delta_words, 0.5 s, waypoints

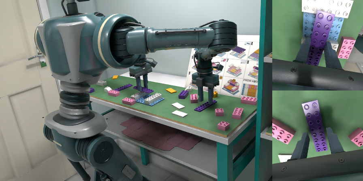R 253 487 1093, 0 100 -1, 65 0 -76, 38. L -23 458 1270, 0 100 1, -77 1 -64, 31. Base. Camera 531, -4 35 94, 99 12 0

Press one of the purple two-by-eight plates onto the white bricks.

R left 1 away 1 tipaway 0 L right 11 down 10 near 22 ccw 6 close 31 B500500500
